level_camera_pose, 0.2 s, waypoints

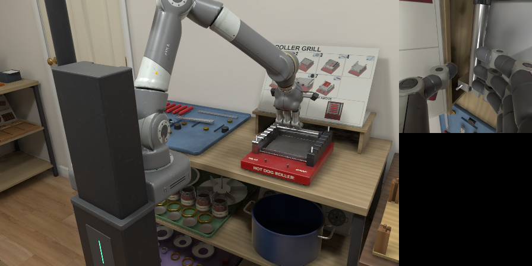R 342 480 1251, 31 82 48, -46 57 -69, 26, tips 0 -26 176, 30 24 178, 0 23 178, -30 23 178. Base. Camera 620, -2 39 92, 100 5 0
R586620563531582548454557431026t500500500i500500500m500500500r500500500 B500500500

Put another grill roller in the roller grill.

R586620563530582548454557431026
